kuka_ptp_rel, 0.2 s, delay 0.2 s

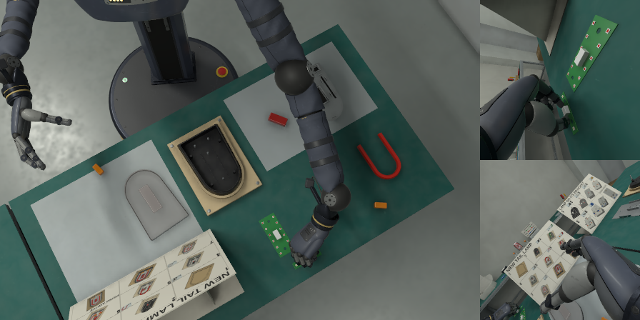R joints -33 14 18 137 68 -31 41, 410 -221 257, 54 83 -14, 84 -54 2, 96, tips 15 -12 123, 21 106 124, 4 106 125, -13 107 122, -28 104 102. L joints 47 26 -23 29 84 -46 -117, 715 377 16, 51 19 -84, -40 92 -4, 8, tips 14 -30 125, 15 -63 126, 7 -43 74, -10 -40 66, -21 -39 60. Torso joints 725. Base. Camera 807 186 1426, -26 2 -97, 9 100 0

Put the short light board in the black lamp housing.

R: PTP_REL {A1 -0.05, A2 0.01, A3 0.02, A4 0.03, A5 0.05, A6 0.02, A7 -0.03}
L: PTP_REL {A1 -0.12, A2 0.08, A3 -0.03, A4 0.28, A5 -0.04, A6 0.01, A7 0.19}
L: GRIP(0.0)
L: SET_thumb({thumb_x 0.3, thumb_y -2.7, thumb_z -0.8})
L: SET_index({index_x -0.5, index_y -2.8, index_z -0.6})
